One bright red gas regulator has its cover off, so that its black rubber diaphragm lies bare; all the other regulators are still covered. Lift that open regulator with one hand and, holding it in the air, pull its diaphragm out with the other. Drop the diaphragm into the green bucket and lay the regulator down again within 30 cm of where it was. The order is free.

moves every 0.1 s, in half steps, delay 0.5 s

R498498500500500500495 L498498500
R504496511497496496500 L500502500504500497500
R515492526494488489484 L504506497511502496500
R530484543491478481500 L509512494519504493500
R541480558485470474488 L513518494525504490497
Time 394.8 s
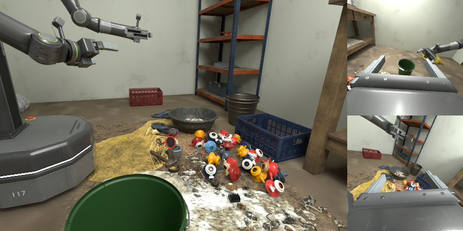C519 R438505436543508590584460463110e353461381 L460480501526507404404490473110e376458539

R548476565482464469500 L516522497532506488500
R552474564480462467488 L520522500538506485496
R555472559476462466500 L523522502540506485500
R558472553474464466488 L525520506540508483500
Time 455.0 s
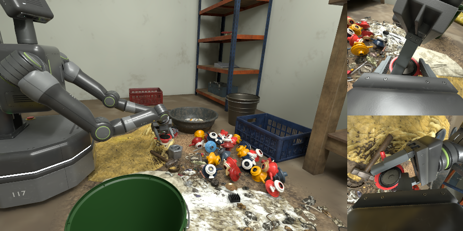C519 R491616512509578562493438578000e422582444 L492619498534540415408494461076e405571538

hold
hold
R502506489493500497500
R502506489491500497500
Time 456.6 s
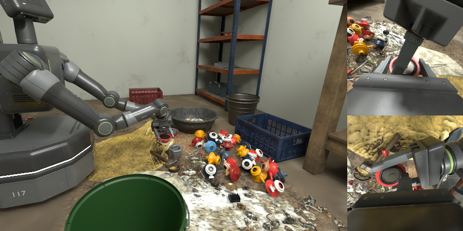C519 R491617512511587547490454588000e423579449 L492620499534540415408494461076e405571538

hold
R500498498504500501500
R500490502513500502500
R501490504521502502500
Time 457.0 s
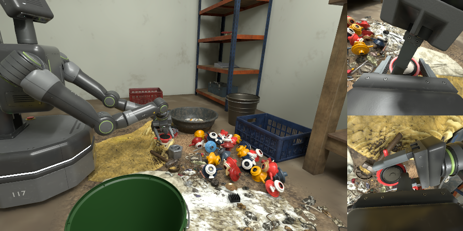C519 R491617512512589543490458590000e423578451 L492620499534540415408494461076e405571538

R501492506527502503500
R501494506527502503500
R501496504523502504500
R500500502515502503500
R500504502508500501500
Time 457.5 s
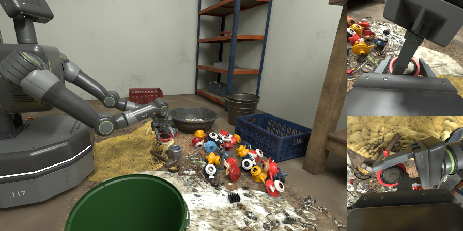C519 R491616512511587547490454588000e423579449 L492619499534541415408495461076e405571538

R498506502
R498506500
R497504496
R499504494
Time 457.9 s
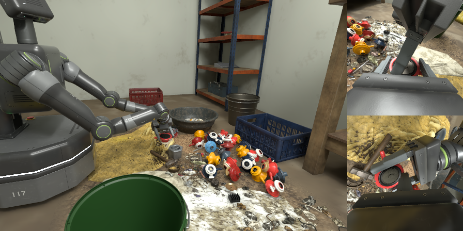C519 R491615514509577563493437578000e423582444 L492619500534541415408495461076e405571538

R501504492
hold
R499504494
R499504494
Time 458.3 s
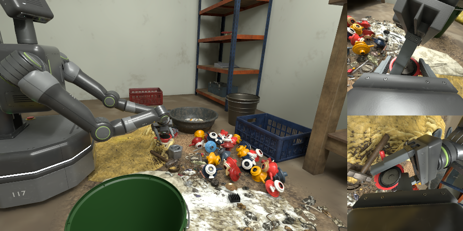C519 R492616514509575566494435575000e422582443 L492619500534541415408495461076e405571538

hold
hold
R501504492
R500504490496500501500
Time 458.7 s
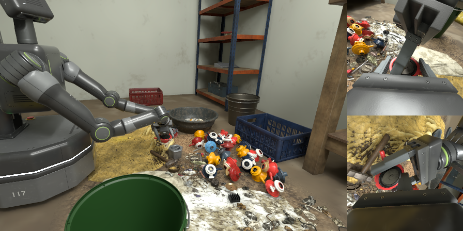C519 R491616513509574566493434575000e422582443 L492619499534541415408495461076e405571538

R500506490
R500506488496500499500
hold
R501506486494500499500
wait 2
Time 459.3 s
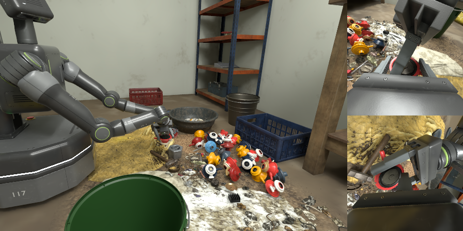C519 R491616513509574566494434575000e422583442 L492619499534540415408494461076e405571538

hold
hold
R501506486
R501506484
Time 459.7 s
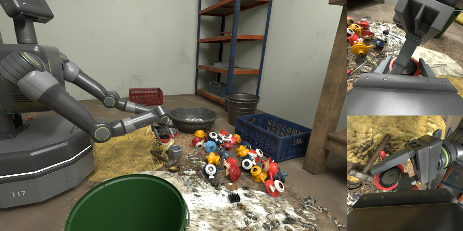C519 R491616512509575566493435575000e422583442 L492619498534540415408494461076e405571538

R501506482494502499500
R501506482
R501506482
R501506482492500501500
R502506479
hold
R501506482494500499500
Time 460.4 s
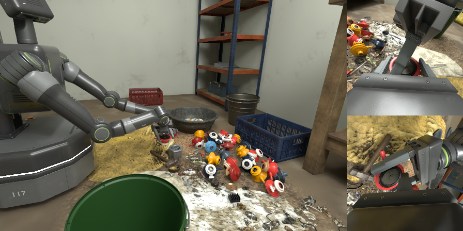C519 R491616512510575566493435575000e422583442 L492619498533540415408494461076e405571537

hold
hold
R502508479492500499500
R502508477
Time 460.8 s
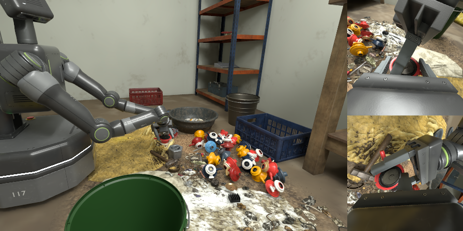C519 R491616512509575565494435576000e422583442 L492619497533540415408494461076e405571537

R502508477492500499500
R502508475490500500500
R503508473
R503508473
R503508473490500500500
R503510473
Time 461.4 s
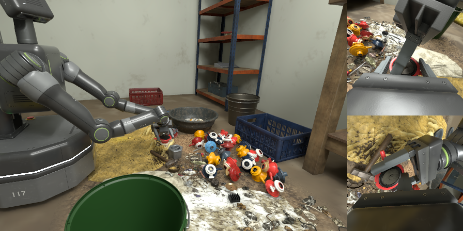C519 R491616511510575565493435576000e422583442 L492619497533540414408494461076e405571537

R503510473
hold
hold
R503508473487500498500
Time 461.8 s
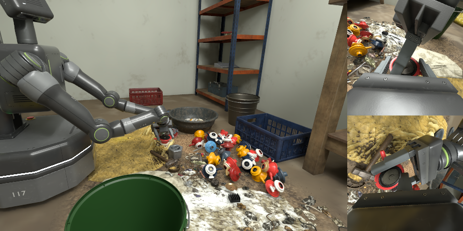C519 R491616511510576565493436576000e422583442 L492619496533540414408494462076e405571537

R503508471486500499500
R503508471484500499500
R505510471484500499500
R505508471484500499500
hold
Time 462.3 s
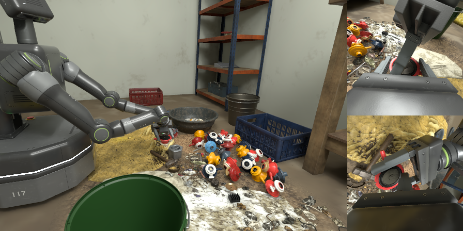C519 R491616510509576564493436576000e422583441 L492619496533539414408494462076e405571537

R503508471
R503510471
hold
hold
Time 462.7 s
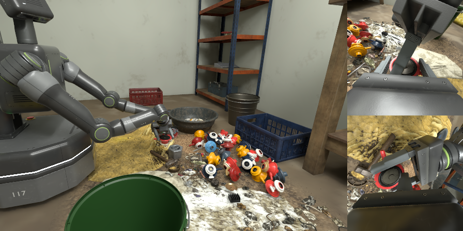C519 R491616510510579561492440579000e422583442 L492619496533539414408494462076e405571536

R503508471486500499500
hold
R503508471484500499500
R503510471484500499500
R503508471484500499500
hold
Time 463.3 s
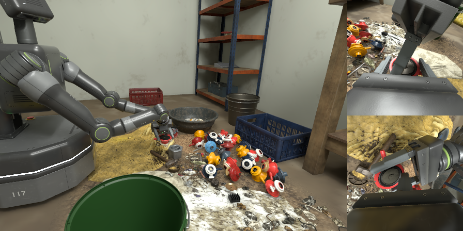C519 R491616510510579560492440580000e422583443 L492619496533539414408494462076e406571536

R503508473
R503508473
hold
hold
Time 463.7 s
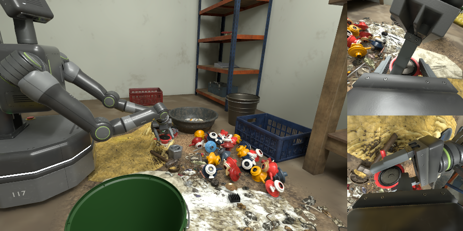C519 R491616510511581557492443582000e422582444 L492619496533539414408494462076e405571536

R504506475486500500500
hold
R502504477486500499500
R502502477484500499500
R502500479
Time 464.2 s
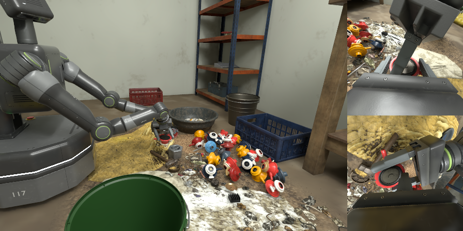C519 R491616510511582556491445583000e422582444 L492619496533539414408494462076e405571536

R502502479486500499500
R503502481484500499500
R503500483484500499500
R502498489487498498500
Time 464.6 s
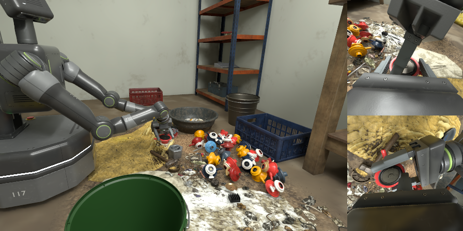C519 R491616510511584554491447584000e422581445 L492619496533539414408494462076e405571536

R499492504492498499500
R499494504492500499500
R501494504492500499500
hold
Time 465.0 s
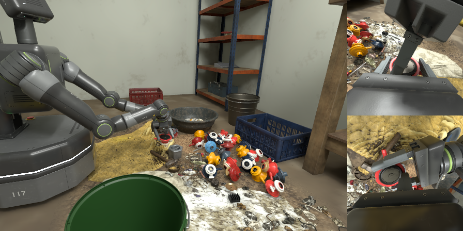C519 R492616510511587548491453588000e423580447 L492619497533540415408495461076e405571537

hold
R498498500500500498500
hold
hold
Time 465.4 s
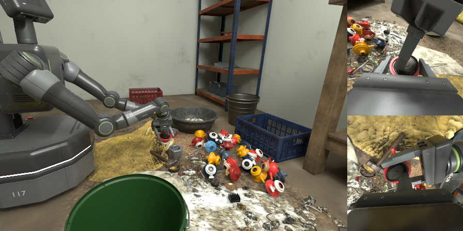C519 R492616509512590542490459591000e424578449 L492619500534541415408495461076e405571538

R500492486496500501500
R499488472492500499500
R500494467491498497500
R499502470491498497500
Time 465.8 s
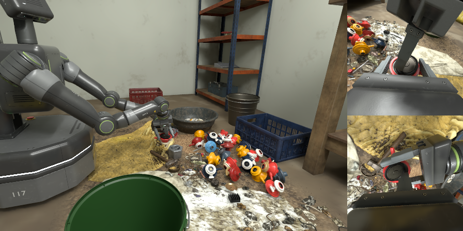C519 R492615509512591540490461592000e424578450 L492619500534541415408495461076e405571538

R498510480492500499500
R498514490494500499500
R501512492496500499500
R502508489
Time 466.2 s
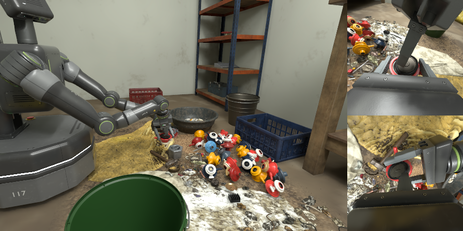C519 R492614506512592537489464593000e424578449 L492619500534541415408495461076e405571538

R504506487498500500500
R505504485
R507504482
R505502483
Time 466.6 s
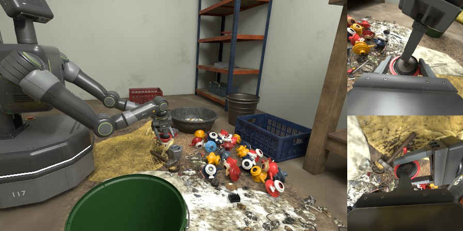C519 R492616502513594532488470595000e423579448 L492619500534541415408495461076e405571538

R504494487498500498500
R503488491496500499511
R502486500494498503500
R499488504489498508536
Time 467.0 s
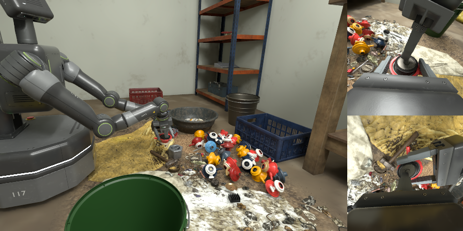C519 R492617500513594531488471595000e423580447 L492620499534541416408495461076e405571538

R493490507484496513500
R490492510481494518540
R490492512481494520528
R490492512483496517523
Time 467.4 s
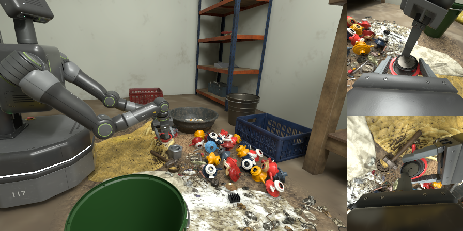C519 R494616497513595529488472595000e424580446 L492619500534541415408495461076e405571538

R491494508486498513500
R495494505489498508500
R496496503495498505500
R498496500
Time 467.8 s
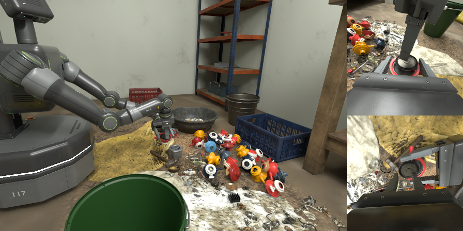C519 R493615498505598521488480597038e430572450 L492619500534541415408495461076e405571538

hold
hold
R496510501
R494522501
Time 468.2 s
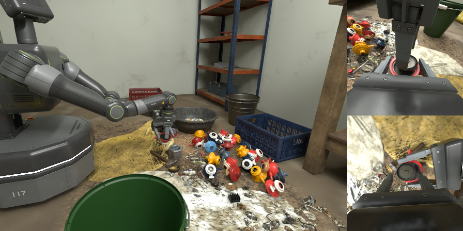C519 R491614500492599508486491599068e435563455 L492619500534541415408495461076e405571538

R494526503
R496520503
R498508500
hold
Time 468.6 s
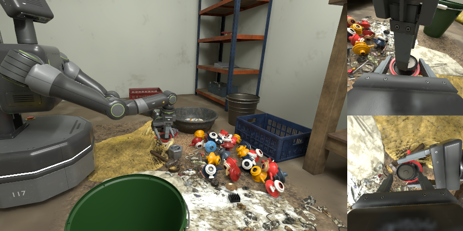C519 R491614500491599507486492599068e435562456 L492619500534541415408495461076e405571538

hold
R500498498500500500496
hold
hold
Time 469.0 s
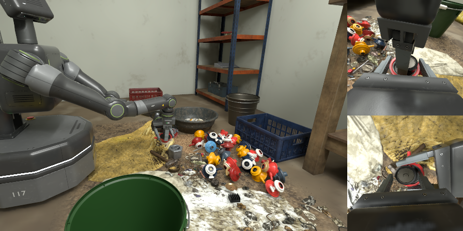C519 R490619501491599507486492599068e434562456 L492619500534541415408495461076e405571538

R498498500
hold
R498498500500500500496
hold
R498496498500500500496
R498498498
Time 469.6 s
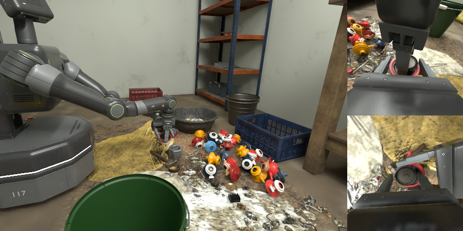C519 R490619501491599507486492599068e434562456 L492619500534541415408495461076e405571538

hold
R500498500
R500496500502500498496
hold
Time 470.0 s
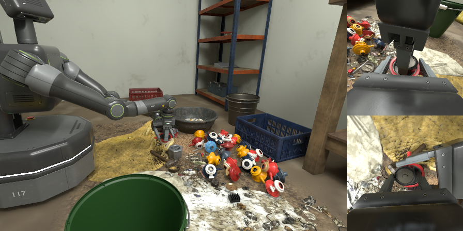C519 R490619501491599507486492599060e434562456 L492619500534541415408495461076e405571538

R498498498500500500500
hold
hold
R500486498
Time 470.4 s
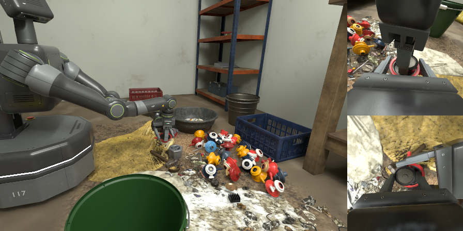C519 R490619501491599507486492599059e434562456 L492619500534541415408495461076e405571538

R502472498
R503458495
R505450491
R514456465500506498500
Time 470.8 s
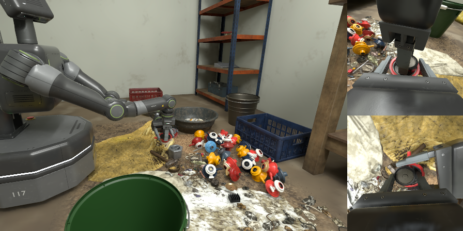C519 R490619501492599507486491599058e434563456 L492619500534541415408495461076e405571538

R525468437501512496500 L498498500502500500500
R532486415503518495500 L498502500509504496500
R534496405503520495500 L496506499517508491500
R535502400503520493500 L498510498526512485500
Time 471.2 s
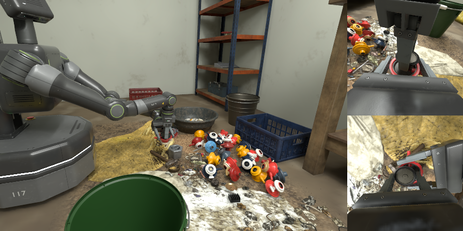C519 R491615500492599507486492599058e435563456 L492619500534541415408495461076e405571538

R535502400501518494500 L498512500535516482500
R530500397501518492500 L499506506541518480500
R524498396499518492500 L502504512543518478500
R518500395499518492500 L507502517545520478500
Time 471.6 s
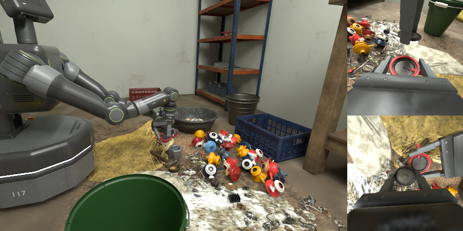C519 R496607488495599509494491599058e436566447 L492620500533543416408497462076e405571538

R516498396498516490500 L509502519545520478500
R514496394496514491500 L512502522545520478500
R511490392497514492500 L513502528547518477500
R508480395496514491500 L516502532547518477500
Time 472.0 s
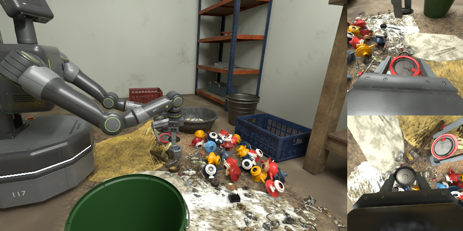C519 R504608466502599511508489599058e438571431 L492622500531559425405517474076e404573535

R504468398494514491500 L518504531545518480500
R499456403494512491500 L518516531539516481500
R496446407494510491500 L515528526534512484500
R494442408492510491500 L507544515521506490500
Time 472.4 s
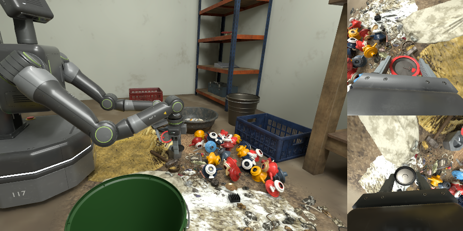C519 R507608442510599509520490597058e437575414 L494624505532576444408538499076e404574532

R492440410493508493500 L501548506508502497500
R490442410493508493500 L500542502
R489444406492508491500 L500528502
R485450403492506489500 L498516502
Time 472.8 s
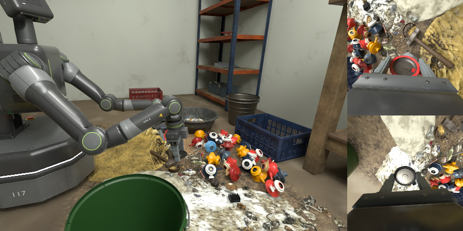C519 R509601419517598504529491595058e435574396 L498626511539586467416548526076e404574528

R482454402490504490500 L498510500
R479458402488504490500 L498506500
R476466401488504490500
R472480397488502490500
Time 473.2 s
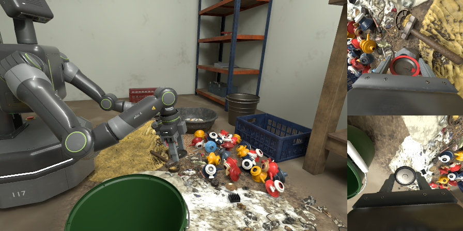C519 R507589399523597498535494593058e432567379 L499636513542587474419549533076e405573528

R470494398486500488500
R464512403484498489500
R461526405482494491500
R454536413478488492500
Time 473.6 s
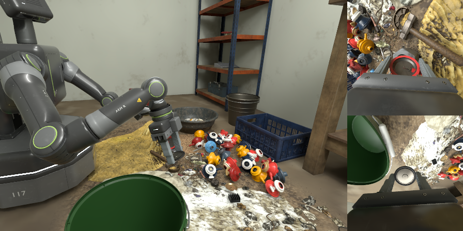C519 R503579377531595490538498592058e425557360 L500639514542587474419549533076e406571528

R444540425477480494500
R429534456476470502500
R418524486475462510500
R420520518481462518500
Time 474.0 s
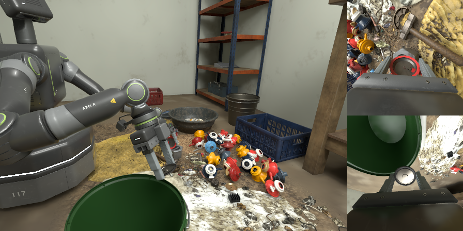C519 R496578355538590480539504592058e409544342 L500639514542587474419549533076e406571528

R428520539488466522500
R445516536493476519500
R464510525496486513521 L496508499502500500517
R482504511499494506500
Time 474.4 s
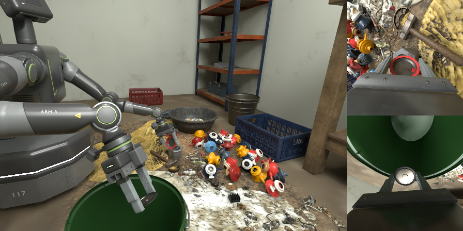C519 R484586339545584471524520595058e392526331 L500639514542587474419549533076e406571528

L496508501500500500500
hold
L500496500
hold
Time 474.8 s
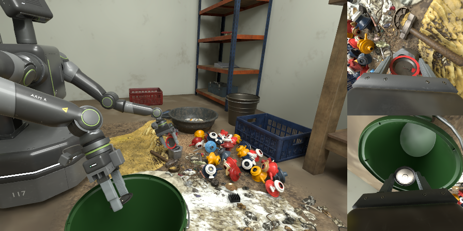C519 R469591345541587473496532595058e391506331 L500639514542587474419549533076e406571528

hold
hold
hold
hold
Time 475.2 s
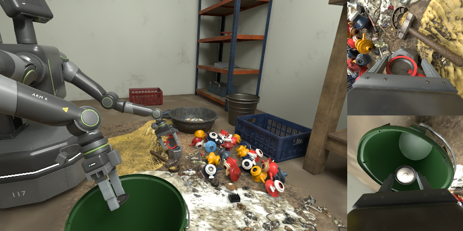C519 R467592347539588473493532595070e391505331 L499640514542587474419549533093e406571528

R496496501
hold
hold
hold
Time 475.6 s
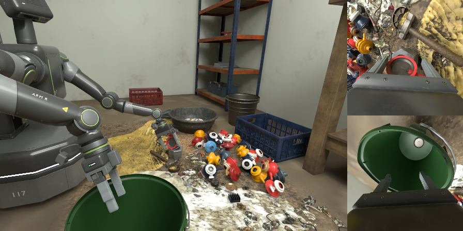C519 R467592347539588473493532595079e391505331 L499640514542587474419549533093e406571528

R496490499 L492482503500500500503
R494490501 L485470509
L489478506
L496492503
R498494498
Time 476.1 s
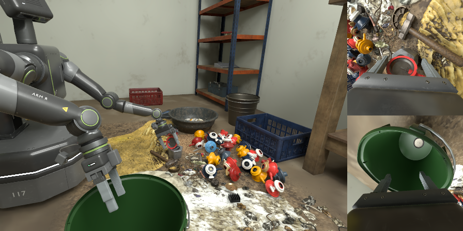C519 R467592347539588473493532595079e391504331 L499640514542587474419549533093e406571528

R498494498
hold
hold
hold
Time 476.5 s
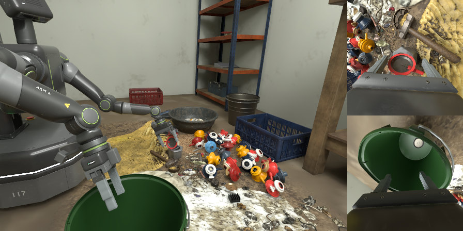C519 R467591347539588473493532595079e394498334 L497636515542587474419549533096e402575528

L492484503500500500506
L487468506500500500508
L485462509
L486462511
L480456514
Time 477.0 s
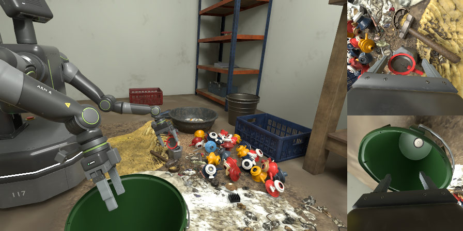C519 R467591347539588473493532595079e395497334 L497636515542587474419549533096e403575528

L478450514
L480458512
L485470507
L492484503
